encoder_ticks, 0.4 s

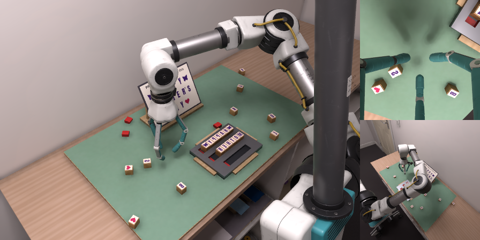R joints 139 21 -109 94 -59 84 67, 529 23 68, -2 0 -100, -100 3 2, 39, tips 0 -26 199, 22 13 199, -23 13 199. Torso joints 151. Base. Camera 17 447 780, 54 -52 -66, -69 -72 0
3631,2289,808,3117,1378,3001,2813,39,0,-26,199,22,13,199,-23,13,199,151,0,0,2048

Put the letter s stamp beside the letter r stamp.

3639,2188,749,3012,1421,2955,3130,39,0,-26,199,22,13,199,-23,13,199,153,0,0,2048
